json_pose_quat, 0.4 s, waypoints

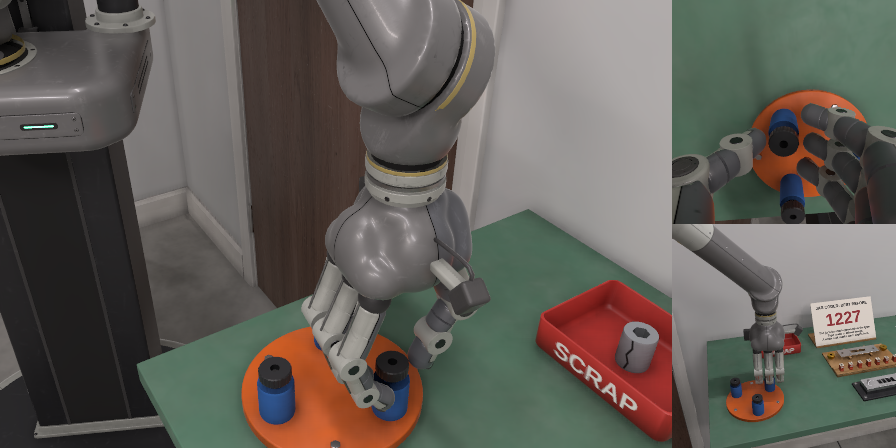R 448 432 876, 0 0 -100, 28 -96 0, 36, tips 0 -30 176, 30 24 177, 0 30 178, -30 25 177. Base. Camera 881 323 1315, -82 11 -56, 13 99 1
{"arm": {"position": [0.448, 0.432, 0.876], "rotation": [0.000, -0.990, -0.139, -0.001], "gripper": 0.036, "thumb": [0.000, -0.030, 0.176], "index": [0.030, 0.024, 0.177], "middle": [0.000, 0.030, 0.178], "ring": [-0.030, 0.025, 0.177]}, "base": [0.000, 0.000, 0.000]}

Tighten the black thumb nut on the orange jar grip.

{"arm": {"position": [0.449, 0.432, 0.875], "rotation": [-0.001, -0.823, -0.569, -0.001], "thumb": [0.000, -0.031, 0.176], "index": [0.030, 0.028, 0.178], "middle": [0.000, 0.029, 0.178], "ring": [-0.030, 0.028, 0.178]}}
